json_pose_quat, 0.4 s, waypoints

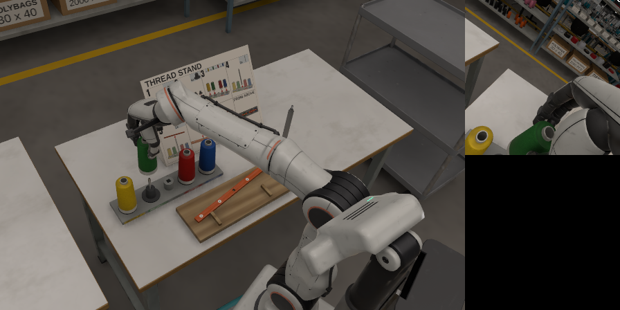R 603 -54 989, 2 1 -100, 94 -33 2, 41, tips 21 34 176, 34 95 178, 9 96 178, -14 60 80, -31 59 73. Base. Camera -15 523 1890, 34 -58 -74, -81 -58 8
{"arm": {"position": [0.603, -0.054, 0.989], "rotation": [0.004, 0.816, 0.577, 0.011], "gripper": 0.041, "thumb": [0.021, 0.034, 0.176], "index": [0.034, 0.095, 0.178], "middle": [0.009, 0.096, 0.178], "ring": [-0.014, 0.060, 0.080], "little": [-0.031, 0.059, 0.073]}, "base": [0.000, 0.000, 0.000]}

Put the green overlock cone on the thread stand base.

{"arm": {"position": [0.596, -0.055, 0.989], "rotation": [-0.001, 0.816, 0.578, 0.004], "gripper": 0.026, "thumb": [0.023, 0.052, 0.172], "index": [0.033, 0.086, 0.176], "middle": [0.009, 0.087, 0.175], "ring": [-0.014, 0.061, 0.080], "little": [-0.030, 0.059, 0.072]}}
